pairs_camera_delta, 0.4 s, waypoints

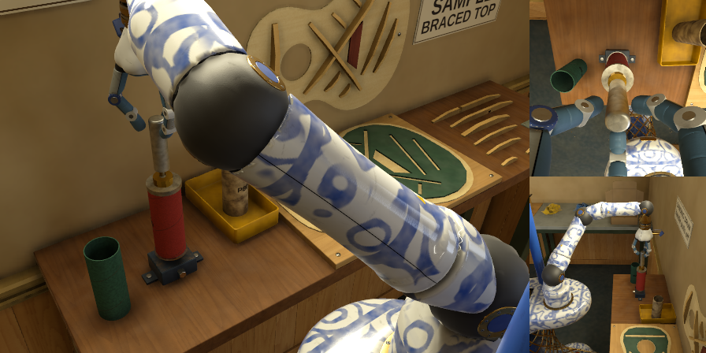R -160 -82 777, -2 80 59, 100 -4 9, 33, tips 0 -24 146, 21 12 147, -22 13 147. Base. Camera 706, 2 -81 -59

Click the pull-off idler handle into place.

position x=-1 y=+25 z=+18 rotation rx=+0.1 ry=+0.0 rz=+0.0 grip=-28 thumb thumb_x=+0 thumb_y=+8 thumb_z=-1 index index_x=-12 index_y=-6 index_z=-2 middle middle_x=+10 middle_y=-6 middle_z=-1 | base forward=+0 left=+0 turn_left=+0.0
